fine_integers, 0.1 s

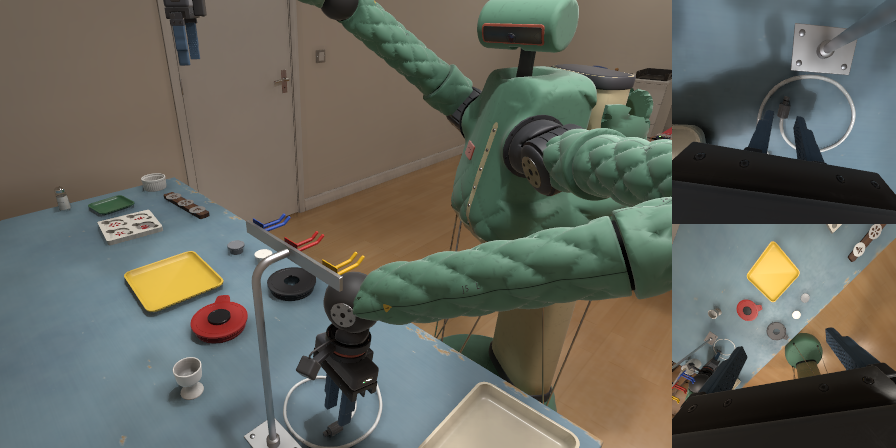R 873 87 554, 0 0 -100, 0 -100 0, 110. L 619 605 52, 12 7 -99, 45 -89 0, 29. Camera 677 1093 643, -10 -89 -45, -99 12 -1
87300,8697,55386,31390,0,-28,11000,61943,60485,5178,-30147,-7160,-2113,2935

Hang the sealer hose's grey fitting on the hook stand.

87310,8703,55362,31399,-1,-18,11000,62052,60516,4907,-30151,-7161,-2107,2935
